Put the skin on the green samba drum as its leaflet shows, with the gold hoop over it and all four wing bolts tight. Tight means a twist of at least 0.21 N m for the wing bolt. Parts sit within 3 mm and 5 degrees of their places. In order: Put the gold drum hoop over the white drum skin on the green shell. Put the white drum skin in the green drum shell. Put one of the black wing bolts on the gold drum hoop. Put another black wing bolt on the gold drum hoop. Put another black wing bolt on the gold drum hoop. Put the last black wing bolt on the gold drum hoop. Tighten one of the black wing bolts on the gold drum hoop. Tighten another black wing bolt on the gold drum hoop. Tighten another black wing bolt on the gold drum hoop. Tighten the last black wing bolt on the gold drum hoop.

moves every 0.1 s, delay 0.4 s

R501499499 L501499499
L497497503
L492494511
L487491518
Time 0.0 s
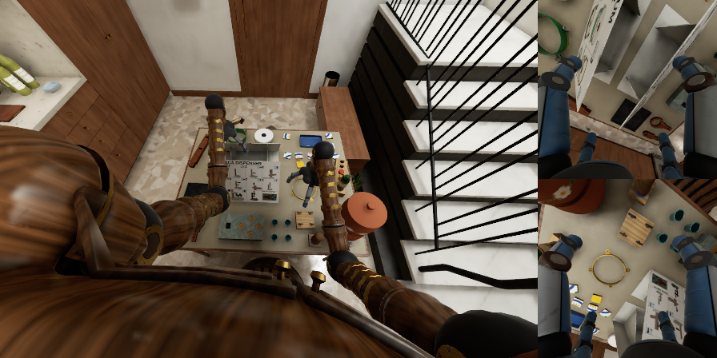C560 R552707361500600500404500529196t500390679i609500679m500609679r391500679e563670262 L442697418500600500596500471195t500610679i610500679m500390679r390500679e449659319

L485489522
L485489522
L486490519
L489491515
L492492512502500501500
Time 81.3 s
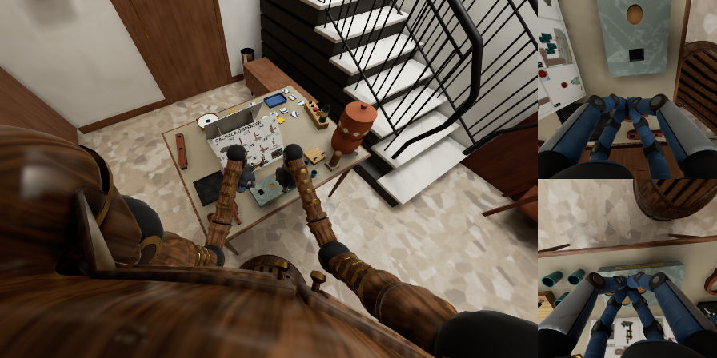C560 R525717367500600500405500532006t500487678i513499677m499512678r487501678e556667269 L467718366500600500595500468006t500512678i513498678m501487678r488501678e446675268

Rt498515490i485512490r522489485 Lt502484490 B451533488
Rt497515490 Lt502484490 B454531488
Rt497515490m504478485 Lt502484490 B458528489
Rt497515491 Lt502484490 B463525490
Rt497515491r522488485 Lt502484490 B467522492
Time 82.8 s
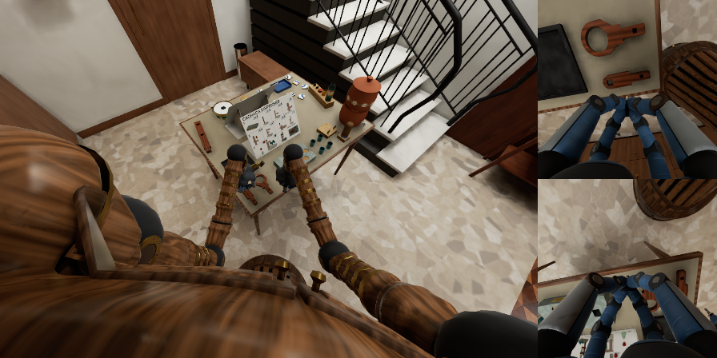C560 R525717367500600500405500532006t500487678i513499677m499512678r487501678e557667270 L468718367500600500595500468006t500512678i513498678m501487678r488501678e447675269

Rt497516491m505478486 Lt503484490 B503525495
Rt497516491 Lt503484490 B504530494
Rt497516491 Lt503484490 B504534492
Rt496515490m505478485 Lt503484490 B505539491
Rt496515490 Lt503484490 B506543490
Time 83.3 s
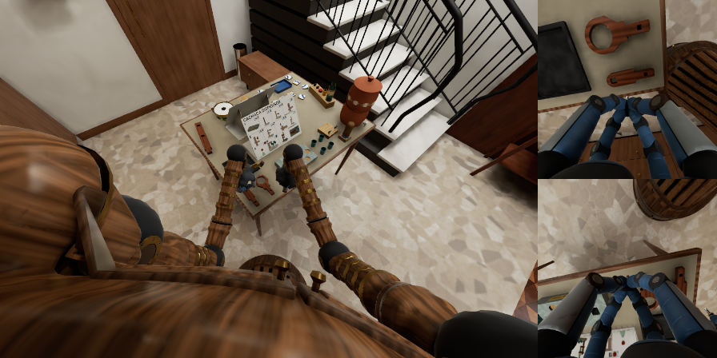C560 R524717367500600500405500532006t500486678i513499677m499512678r487501678e555667269 L467717366500600500595500468006t500512677i513498678m501487678r488501678e445675268

Rt496515490 Lt503484490 B507547490
Rt496515490 Lt503484490 B507550489
Rt496516491 Lt503484490 B507554488
Rt496516491 Lt503484490 B507557487
Rt496516491i485512491 Lt503484490 B508559487
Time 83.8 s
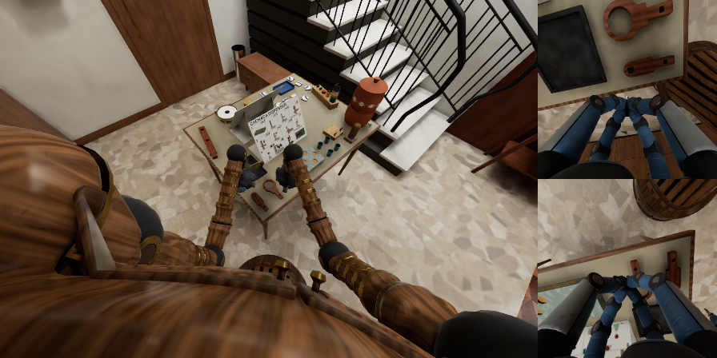C560 R524717367500600500405500532006t500487678i513499677m499512678r487501678e556667269 L467717366500600500595500468006t500512678i513498678m501487678r488501678e446675268

Rt496516490 Lt503484490 B508560487
Rt496516490 Lt503484490 B508562487
Rt496516490 Lt503484489m487519487 B509564486
Rt496516490 Lt503483489 B509564486
Rt496516490 Lt503483489 B509564486
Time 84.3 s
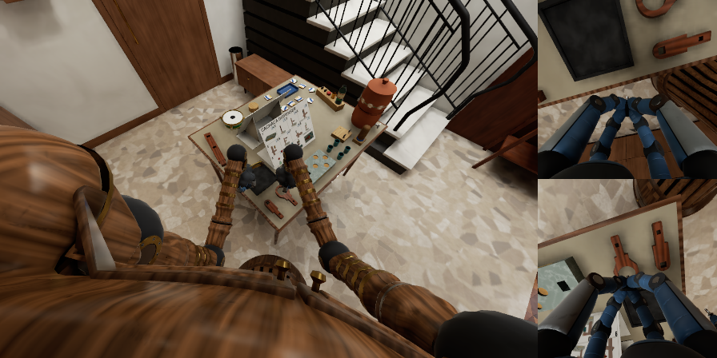C560 R525717367500600500405500532006t500487678i513499677m499512678r487501678e556667269 L467718366500600500595500468006t500512678i513498678m501487678r488501678e446675268

Rt496516490 Lt503484489 B509564486
Rt496516490 Lt503484489 B508564486
Rt496516490 Lt503484489 B508562486
Rt496516490 Lt503484490 B508560486
Rt496516490m506478485 Lt503484490 B508558487
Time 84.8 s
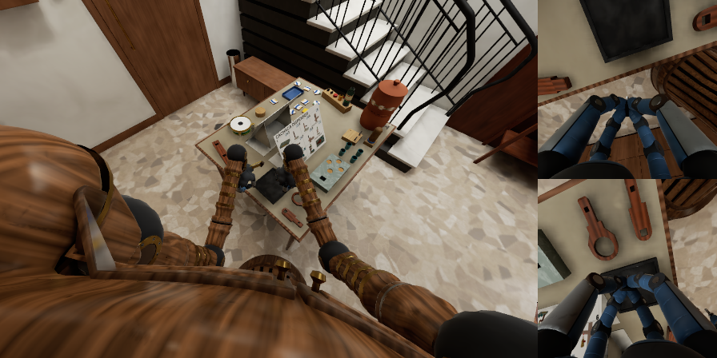C560 R525717367500600500405500532006t500487678i513499677m499512678r487501678e556667269 L467718366500600500595500468006t500512677i513498678m501487678r488501678e446675268

Rt496516490 Lt503484490 B508556488
Rt496516490 Lt503483490 B507553489
Rt496516490 Lt503483490 B506549489
Rt496516490 Lt503483489 B506545490
Rt496516490 Lt503484489 B506542491
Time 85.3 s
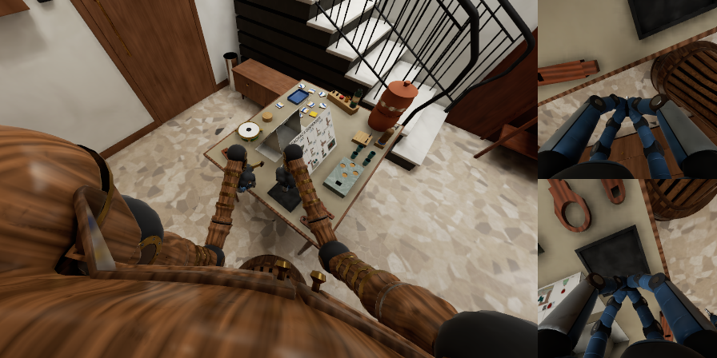C560 R525717367500600500405500532006t500487678i513499677m499512678r487501678e557667269 L468718366500600500595500468006t500512677i513498678m501487678r488501678e447675268

Rt496516490 Lt503484489r519487487 B505538492
Rt496516490 Lt503484489 B504533492
Rt496516490 Lt503484489 B504528494
Rt496516490 Lt503484489 B503523495
Rt496516490 Lt503484489 B502517496
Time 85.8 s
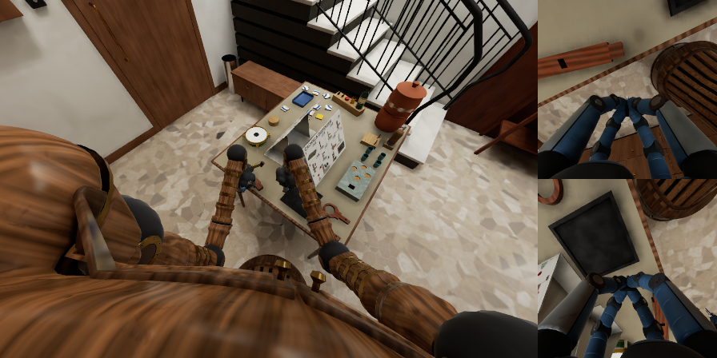C560 R525717367500600500405500532006t500487678i513499677m499512678r487501678e557667269 L468718366500600500595500468006t500512678i513498678m501487678r488501678e447675268

Rt496516490 Lt503484490 B501512497
Rt496516490 Lt503484490 B501507499
Rt496516490 Lt503484490 B501503499
Rt496516490 Lt503483490 B502505498
Rt496516490 Lt503483490 B505511497
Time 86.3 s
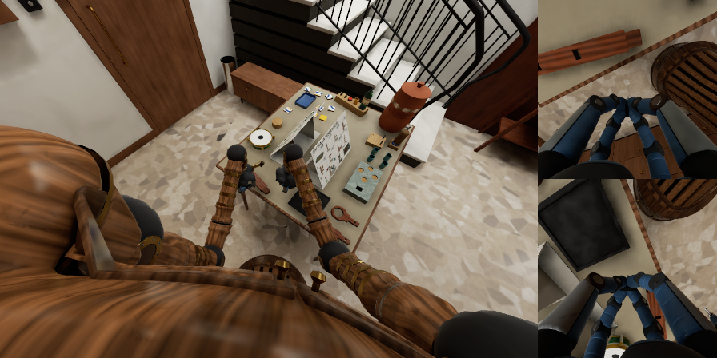C560 R525717366500600500405500532006t500487678i513499677m499512678r487501678e557667268 L468718366500600500595500468006t500512677i513498678m501487678r488501678e447675267

Rt496516490 Lt503483489 B508517495
Rt496516490 Lt503483489 B511524494
Rt496516490 Lt503483489 B513530492
Rt496516490 Lt503483489 B516535490
Rt496516490 Lt503483489 B519540488
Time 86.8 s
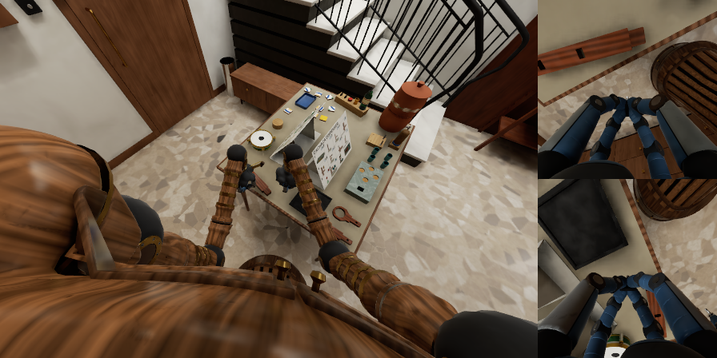C560 R524717367500600500405500532006t500487678i513499677m499512678r487501678e555667270 L467717367500600500595500468006t500512678i513498678m501487678r488501678e445675269

Rt496516490 Lt503483489 B521545487
Rt496516490 Lt503483489 B522549486
Rt496516490m507478485 Lt503483489 B524553485
Rt496516490 Lt503483489 B526556485
Rt496516490i485512490 Lt503483489 B527559484
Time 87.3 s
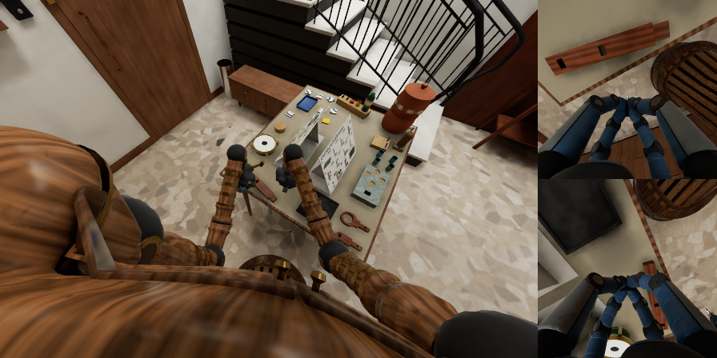C560 R525717367500600500405500532006t500487678i513499677m499512678r487501678e556667270 L467717367500600500595500468006t500512678i513498678m501487678r488501678e446675269

Rt496516490 Lt503483489 B528561483
Rt496516490 Lt503483489 B529562482
Rt496516490 Lt503483489 B529562482
Rt496516490 Lt503483489 B529562483
Rt496516490 Lt503483489 B529562483
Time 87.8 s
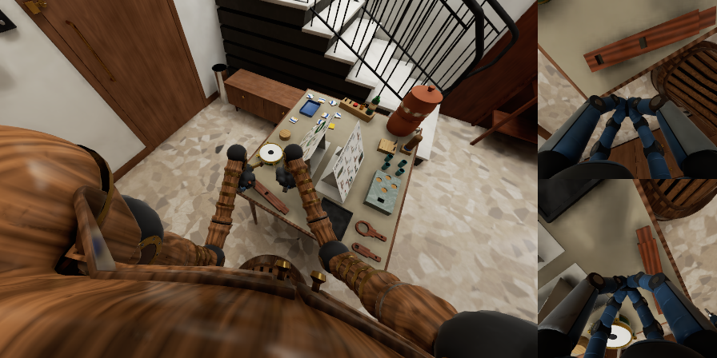C560 R525717367500600500405500532006t500487678i513499677m499512678r487501678e556667269 L467718366500600500595500468006t500512678i513498678m501487678r488501678e446675268

Rt496516490 Lt503483489 B528560483
Rt496516490 Lt503483489 B527558483
Rt496516490 Lt503483489 B525555484
Rt496516490 Lt503483489 B524552485
Rt496516490 Lt503483489 B522548487
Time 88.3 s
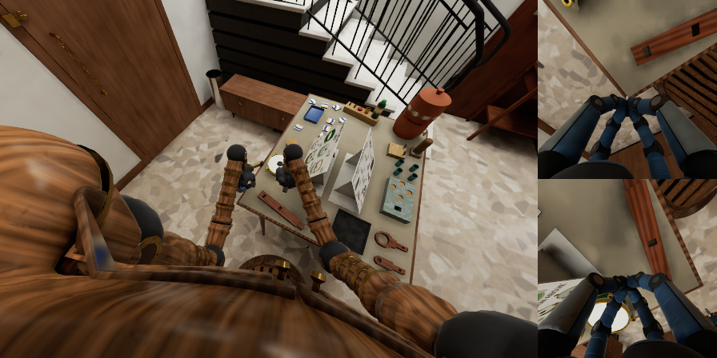C560 R525717367500600500405500532006t500487678i513499677m499512678r487501678e556667269 L467718366500600500595500468006t500512678i513498678m501487678r488501678e446675268

Rt496516490 Lt503483489 B520544488
Rt496516490 Lt503483489 B518539489
Rt496516490 Lt503483489 B516534490
Rt496516490 Lt503483489 B513529492
Rt496516490 Lt503483489 B510523494
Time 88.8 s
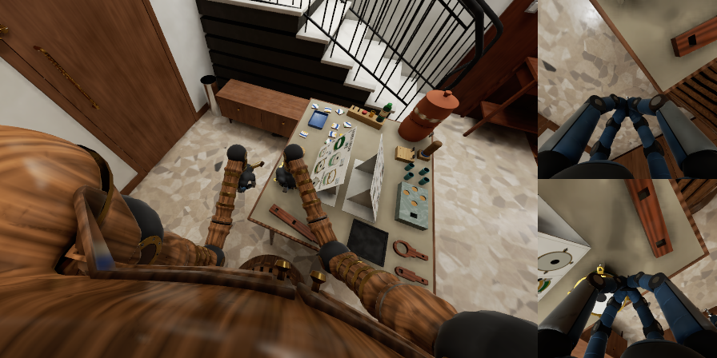C560 R525717366500600500405500532006t500487678i513499677m499512678r487501678e557667268 L468718366500600500595500468006t500512678i513498678m501487678r488501678e447675268

Rt496516490 Lt503483489 B507516496
Rt496516490 L501498498501500500500t503483489 B504509497
Rt496516490 Lt503483489
Rt496516490 Lt503483489
Rt496516490 Lt503483489
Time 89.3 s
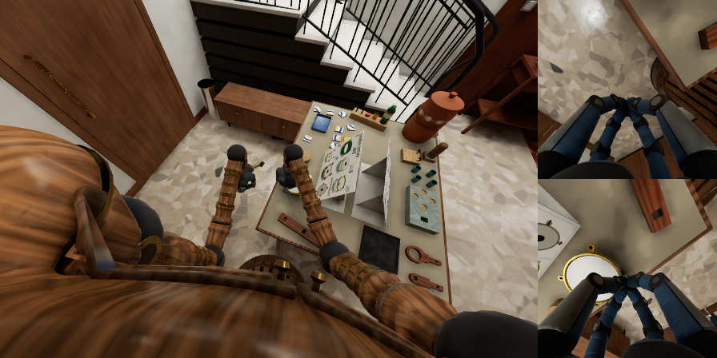C560 R525717366500600500405500532006t500487678i513499677m499512678r487501678e557667268 L468718366500600499595500468006t500512678i513498678m501487678r488501678e447675267

Rt496516490 Lt503483489
Rt496516490 Lt503483489
Rt496516490 Lt503483489
Rt496516490 Lt503483489
Rt496516490 Lt503483489
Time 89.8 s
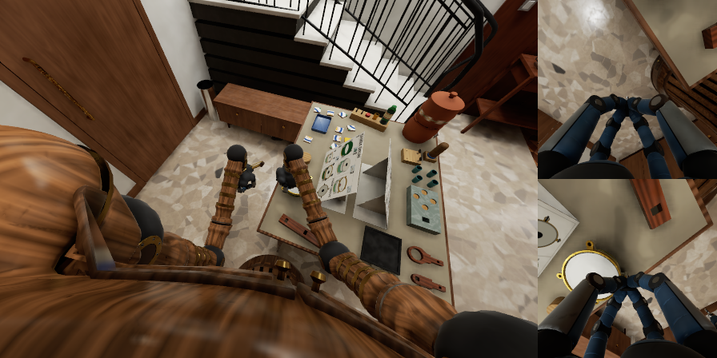C560 R525717367500600500405500532006t500487678i513499677m499512678r487501678e556667269 L467717366500600500595500468006t500512678i513498678m501487678r488501678e446675268

Rt496516490 Lt503483489
Rt496516490 Lt503483489
R503499497t496516490 L503499501500501500500t503483489
R512499489t496516490 L513499507500504500500t503483489
R523500481t496516490 L524499514500507500500t503483489
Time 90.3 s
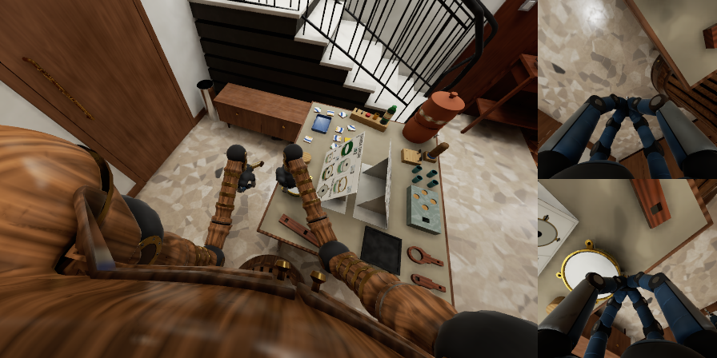C560 R525717367500600500405500532006t500487678i513499677m499512678r487501678e556667269 L467718366500600500595500468006t500512678i513498678m501487678r488501678e446675267

R533500473t496516490 L534499519500510500500t503483489
R536500470t496516490 L541499524500512500500t503483489
R534500472t496516490 L544499526501513500500t503483489
R529500476t496516490 L544498526501514500500t503483489
R523500480t496516490m508478485 L543498526500514500500t503483489
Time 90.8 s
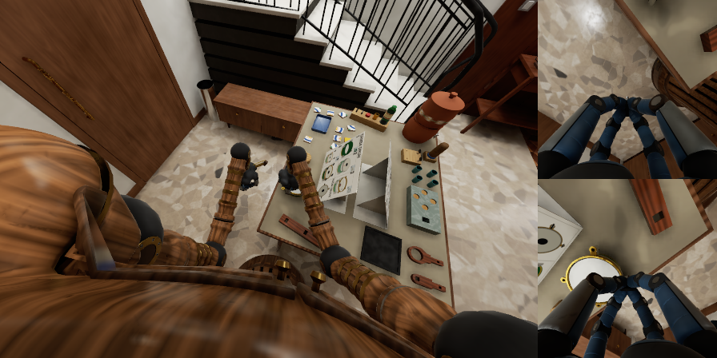C560 R530717362500600500405500532006t500487678i513499677m499512678r487501678e558669264 L473718370500600500593500463006t500512678i513498678m501487678r488501678e448675272

R516500485t496516490 L543499527500513500500t503483489
R508500493t496516490 L543499527501513499500t503483489
Rt496516490 L543499526501514499500t503483489
R500499499t496516490 L543499526501514499500t503483489
Rt496516490 L543499526501513499500t503483489
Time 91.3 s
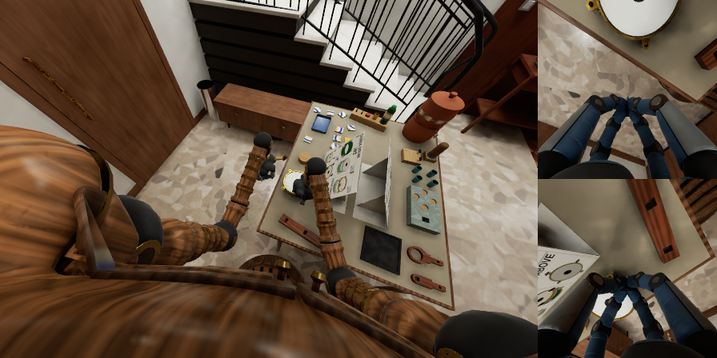C560 R546717349499600501405499532006t500487678i513499677m499512678r487501678e560673248 L496718384499600499580500441006t500512678i513498678m501487678r488501678e457671291

Rt496516490 L542501525501513499500t503483489
Rt496516490 L538505523501512499500t503483489
Rt496516490 L530512517501511499500t503483489
Rt496516490 L520519511501509499500t503483489
Rt496516490 L509520505501507499500t503483489
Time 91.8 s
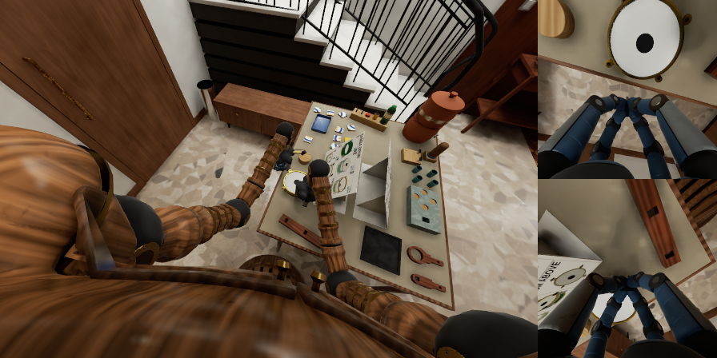C560 R548717347500600500405500532006t500487678i513499677m499512678r487501678e560674246 L520718399499600499563500422006t500512678i513498678m501487678r488501678e470662309

Rt496516490 L502517501501505498500t503483489
Rt496516490 L499510499t503483489
Rt496516490 L499503498501501499500t503483489
Rt496516490 L499499499t503483489
Rt496516490 Lt503483489
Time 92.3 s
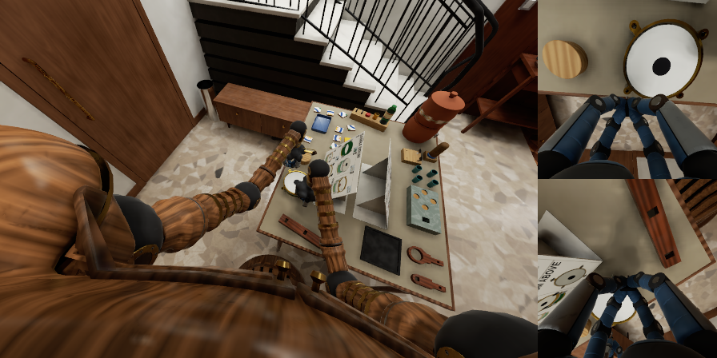C560 R548718347500600500405500532006t500487678i513499677m499512678r487501678e560674246 L534726408498600499546500411006t500512678i513498678m501487678r488501678e478653320

Rt496516490 Lt503483489
Rt496516490 Lt503483489
R499500499t496516490 L499499499t503483489
R499500500t496516490 L498499499t503483489
Rt496516490 Lt503483489
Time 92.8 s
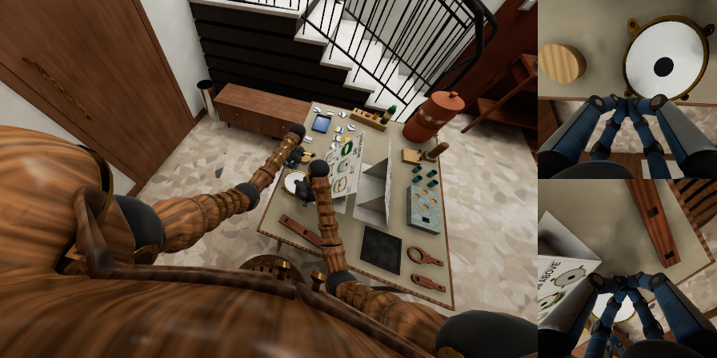C560 R548717347500600500405500532006t500487678i513499677m499512678r487501678e560674246 L534728408500600500544500410006t500512678i513498678m501487678r488501678e477653320

Rt496516490 Lt503483489
Rt496516490 Lt503483489
Rt496516490 Lt503483489
Rt496516490 L500501498t503483489
Rt496516490 L500503498t503483489
Rt496516490 L500504498t503483489
Rt496516490 L500504498t503483489
Rt496516490 L500504498t503483489
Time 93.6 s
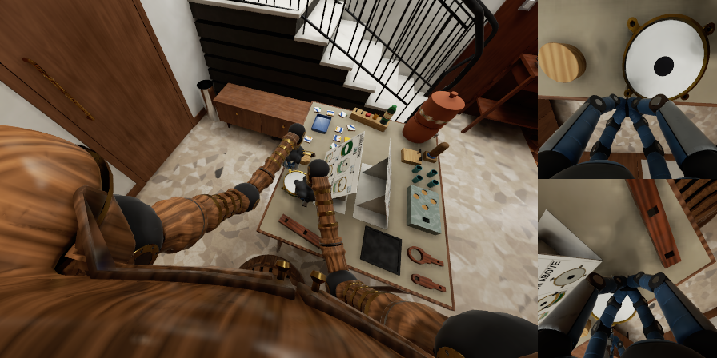C560 R548718347500600500405500532006t500487678i513499677m499512678r487501678e560674246 L534728408500600500544500410006t500512678i513498678m501487678r488501678e477654320

Rt496516490 L500504499t503483489
Rt496516490 L500504499t503483489
Rt496516490 L500504499t503483489
Rt496516490 L499505499t503483489
Rt496516490 L499504499t503483489
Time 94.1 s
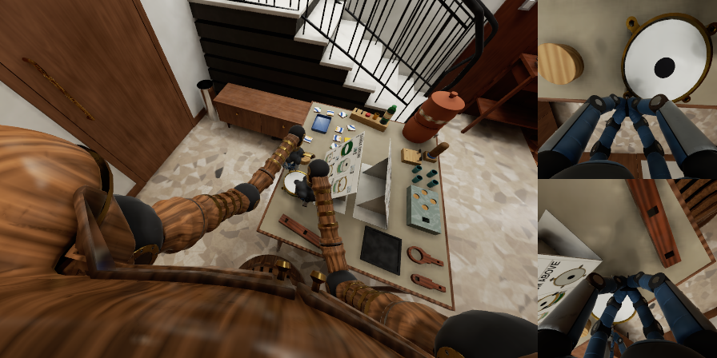C560 R548718347500600500405500532006t500487678i513499677m499512678r487501678e560674246 L534731407500600500544500410006t500512678i513498678m501487678r488501678e477654319

Rt496516490 L499504499t503483489
Rt496516490 L500504499t503483489
Rt496516490 L499503499t503483489
Rt496516490 Lt503483489
Rt496516490 L499502499t503483489
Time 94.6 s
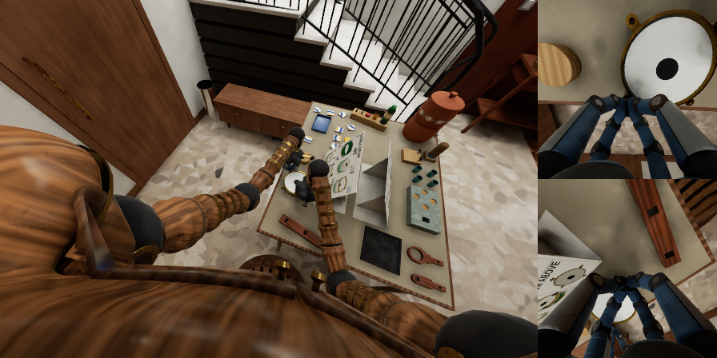C560 R548718347500600500405500532006t500487678i513499677m499512678r487501678e560673246 L534734407500600500544500410006t500512678i513498678m501487678r488501678e478653320

Rt496516490 Lt503483489
Rt496516490 L499502499500513500500t503483489
Rt496516490 L499502499500533500500t503483489
Rt496516490 L500499499500499500500t503483488i480514486
Rt496516490m508477485 L500499499t503483489
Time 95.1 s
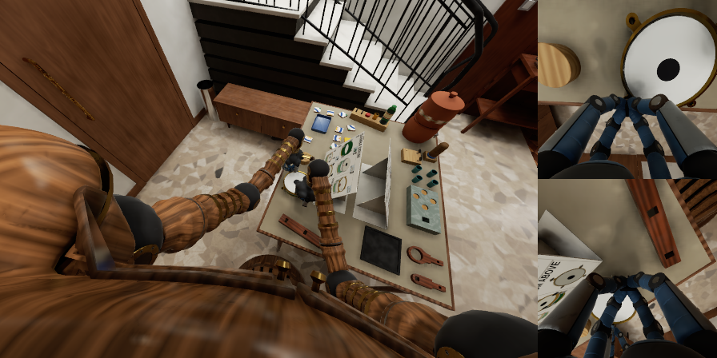C560 R548718347500600500405500532006t500487678i513499677m499512678r487501678e560674247 L534735408500600500544500410006t500512678i513498678m501487677r488501678e478653320

Rt496516490 Lt503483489
Rt496516490 Lt503483489
Rt496516489 Lt503483488
Rt496516489 Lt503483489
Rt496516490 Lt503485490i481508487m493518489r518493489
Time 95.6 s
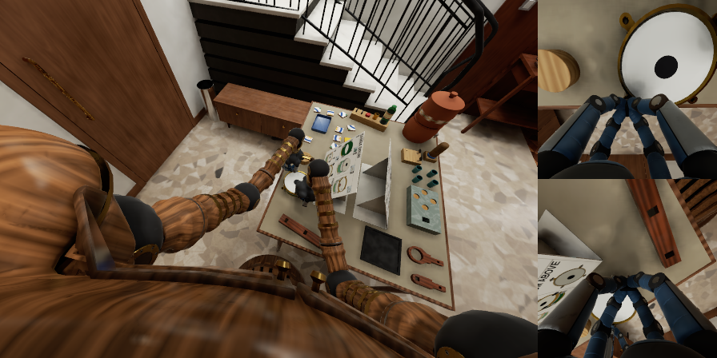C560 R548718347500600500405500532006t500487678i513499677m499512678r487501678e560673247 L534735408500600500538500407006t500512678i513498678m501487677r488501678e478653320

R502499507500504500500t496516490 Lt501493496i491504495m496508496r508496496
R505499518500509500500t496516490 Lt500501500i500501500m499500500r500499500
R507502526500513500500t496516490 L499498499i501501500m499499500r499500500
R508505529500515500500t496516490 Lt500501500i501501500m499498500r498499500
R507511525500515500500t496516490 L500490499t500501499i502501499m499498499r498499499
R505517517501514500500t496516490m508477484 L499479499t500503499i503501499m499497499r496499499
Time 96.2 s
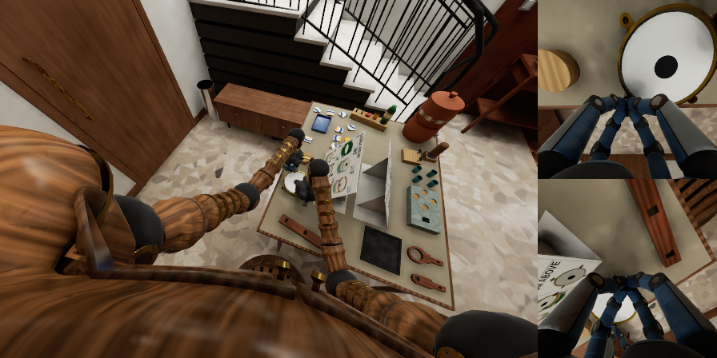C560 R548718349500600500406500535006t500487678i513499677m499512678r487501678e560673248 L534735408500600500538500407007t500513678i513498678m501486678r488501678e478654320

R503519508501512500500t496516490 L493475508t500511500i511502500m499490500r488499500
R501517502501510500500t496516490 L484479521t500516501i516502501m499484501r483499501
R499512500501506500500t496516490 L478487530t500518501i518501501m499481501r481499501
Rt496516490 L475495534i513501501m500487501r487499501
Rt496516490 L476499532
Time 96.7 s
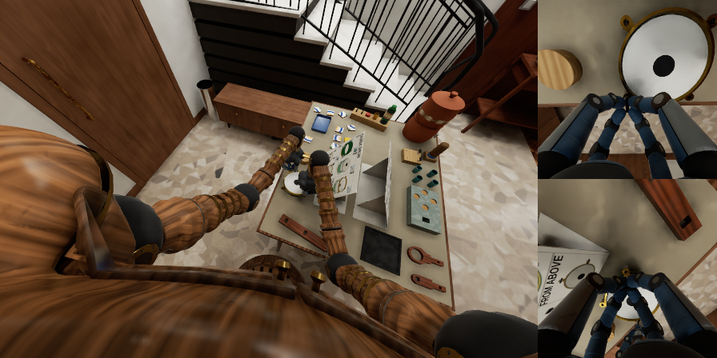C560 R552723362500600499419500558006t500487678i513499677m499512678r487501678e561670259 L534731407500600500538500407013t500516677i516498678m501483677r485501677e477654319

Rt496516490 L479499527
R500499498t496516490 L483498521
Rt496516490 L486497516
Rt496516490 L492498509
Rt496516490
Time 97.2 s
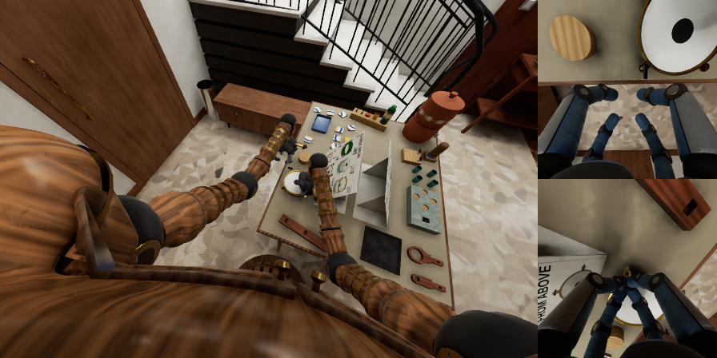C560 R553728363500600500425500566006t500487678i513499677m499512678r487501678e561670259 L523725423500600500538500407054t500537678i536500679m500463678r464500678e476647330

Rt496516490
Rt496516490 L500499499
Rt496516490
Rt496516490
R500501500t496516490
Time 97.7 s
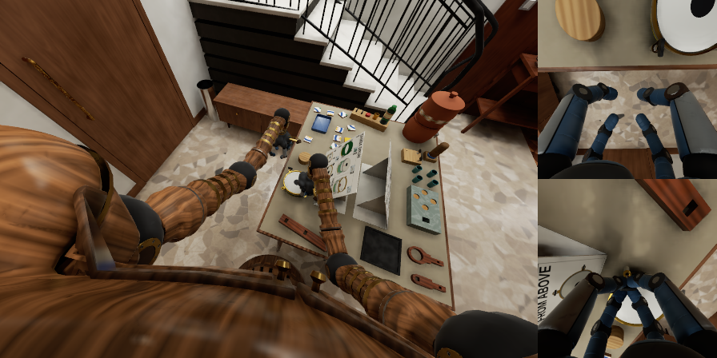C560 R553728363500600500425500566006t500487678i513499677m499512678r487501678e561670259 L517725431500600500538500407055t500537678i537500679m500463678r463500678e475642336

R501503500500500499500t496516490
R501504500t496516490
R500504500t496516490
R500504499501500500500t496516490
R500505499t496516490
R500505499t496516490
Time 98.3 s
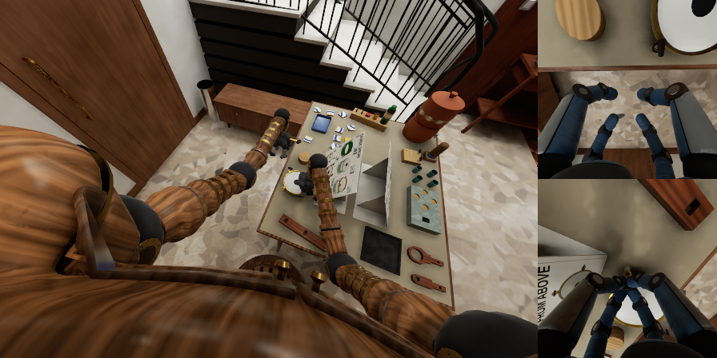C560 R553730363500600500425501566006t500487678i513499677m499512678r487501678e561670259 L517725431500600500538500407055t500537678i537500679m500463678r463500678e475642336

R500504499t496516490
R500504499t496516490
R500505499t496516490
R500505499t496516490
R500504499t496516490
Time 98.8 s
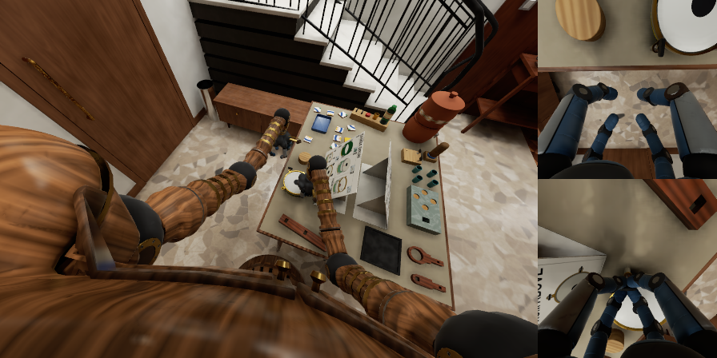C560 R553733363501600500425500566006t500487678i513499677m499512678r487501678e561670259 L517725431500600500538500407055t500537678i537500679m500463678r463500678e475642336

R499503499t496516490
Rt496516490
Rt496516490
R499502499500501500500t496516490
R499502499500515500500t496516490
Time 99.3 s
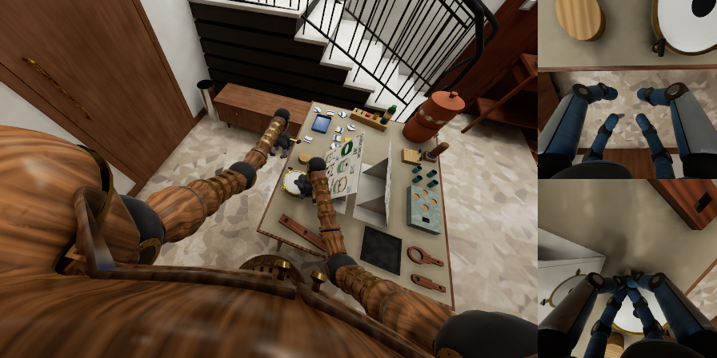C560 R553735363501600500425500566006t500487678i513499677m499512677r487501678e561671259 L517725431500600500538500407055t500537678i537500679m500463678r463500678e475642336

R500499499500500500500t496516490
Rt496516490
Rt496516490
Rt496516490
Rt496516490
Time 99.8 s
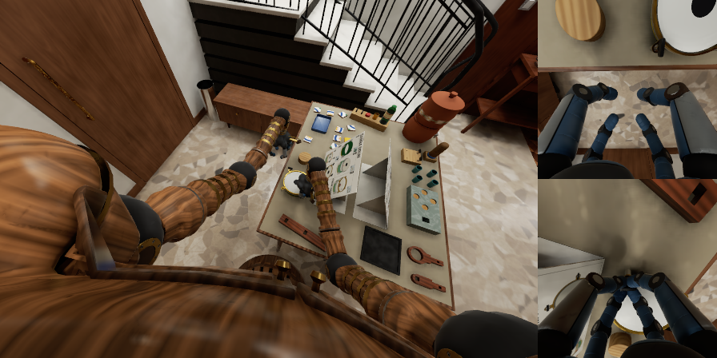C560 R553735363501600500431500573006t500487678i513499677m499512677r487501678e561670259 L517725431500600500538500407055t500537678i537500679m500463678r463500678e475642336

Rt496516490
Rt496516490m509477484
R500500499500513500500t496516490
R500500499500533500500t496516490
R500499499501534500500t496516490m508477484
R500499500501517500500t496516490
R500499500500504500500t496516490
Rt496516490
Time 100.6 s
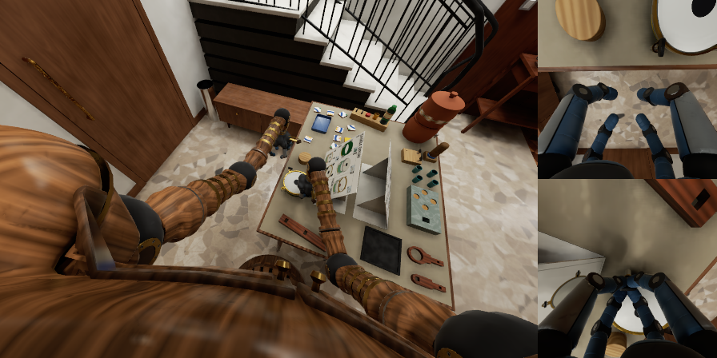C560 R553735363501600500431500572006t500487678i513499677m500512677r487501678e561670259 L517725431500600500538500407055t500537678i537500679m500463678r463500678e475642336

Rt496516490
Rt498508496i492504496m504488493r512496494 L495499492
Rt500501500i499500500m500499500r501500500 L486499481
Rt500499500i501500500m500501500r499500500 L477500469
R499498499t500499499i502501499m500501499r499499499 L471499461
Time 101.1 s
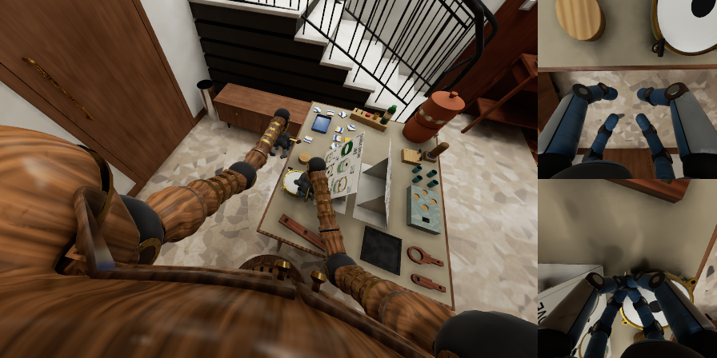C560 R553735363501600500456500590006t500487678i513499677m499512677r487501678e561671259 L517725431500600500538500407055t500537678i537500679m500463678r463500678e475642336

R500493499t500498499i502501499m501502499r498499499 L468500456
R500482499t500498499i503501500m501502499r498499499 L467500455
R492477500t500491500i510502501m501510500r490499500 L467500454
R478479502t500485501i515502502m501516501r484499501 L466500454
R466486503t500482501i519501501m501519501r481499501 L466501455
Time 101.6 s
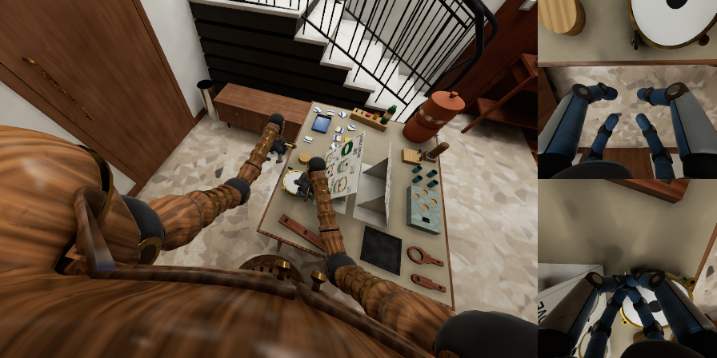C560 R553735363501600500456500590010t500484678i515497677m498514678r485502679e561670259 L508725420500600501538501407055t500537678i537500679m500463678r463500678e467655322

R460494504m500514501 L466501455
R461499504m500508501 L466500455
R466499503499500501500i503500501 L467500456
R473499502 L471500459
R479499502m500501500 L475500463
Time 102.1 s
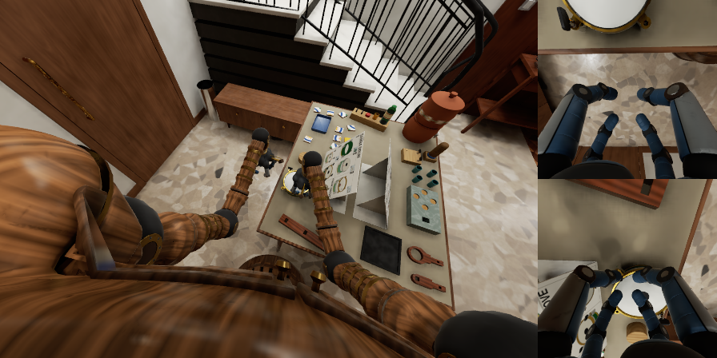C560 R544725365501600501456500590041t500469679i530500678m500529678r470500678e559670262 L490725396501600501538501407055t500537678i537500679m500463678r463500678e456669297

R486499500 L479500470
L483500477
L489499484
hold
hold
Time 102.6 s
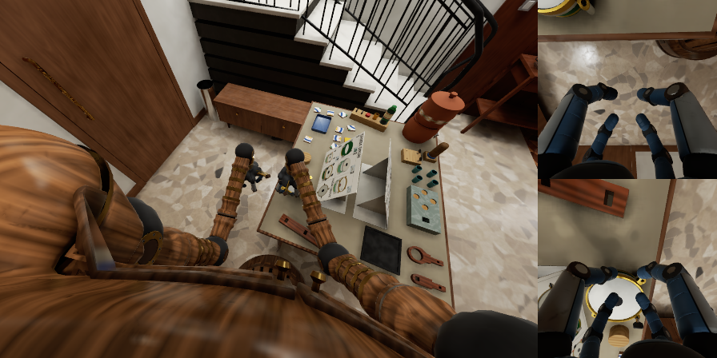C560 R527725367501600499456501590054t500463679i538500679m500537679r463500679e555667268 L473725374501600501538501407055t500537678i537500679m500463678r463500678e448675273

L501500499
hold
R500499499
hold
L502499498
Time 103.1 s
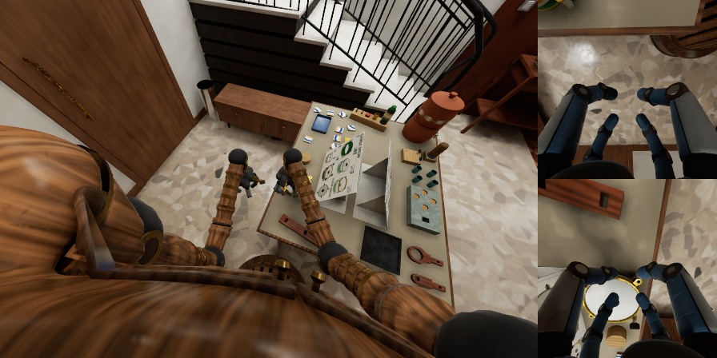C560 R526725367500600499456501590055t500463679i537500679m500537679r463500679e555667268 L468725367501600500538500407055t500537678i537500679m500463678r463500678e447675267

hold
L501499499
hold
hold
hold
B498497501
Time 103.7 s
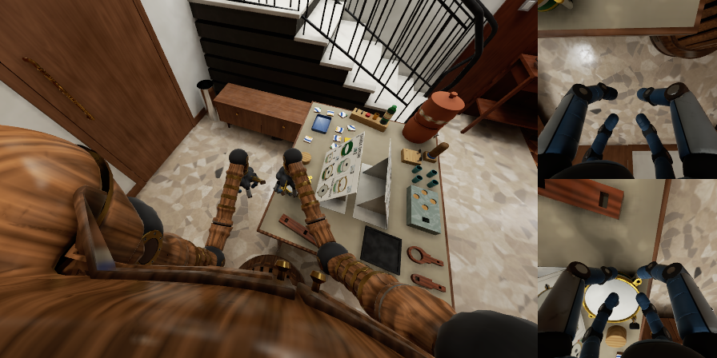C560 R525725367500600499456501590055t500463679i537500679m500537679r463500679e555667268 L468725367500600500538500407055t500537678i537500679m500463678r463500678e447675266

B496491502
B493483504
B489477506
B486471508
B484465509
B481459511
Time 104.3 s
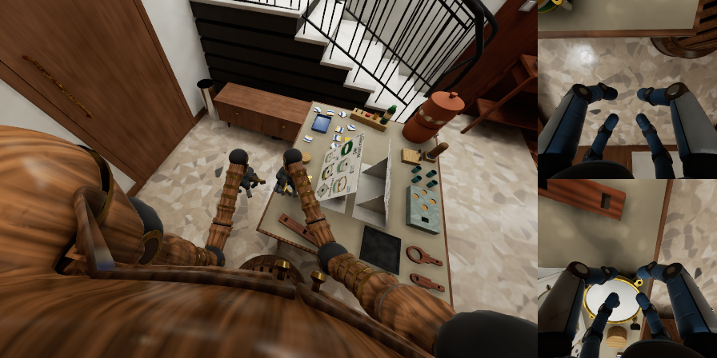C560 R526725367500600499456501590055t500463679i537500679m500537679r463500679e555667268 L469725366501600500538500407055t500537678i537500679m500463678r463500678e447675266

B479454512
B477450513
B475446514
B473442515
B473439516
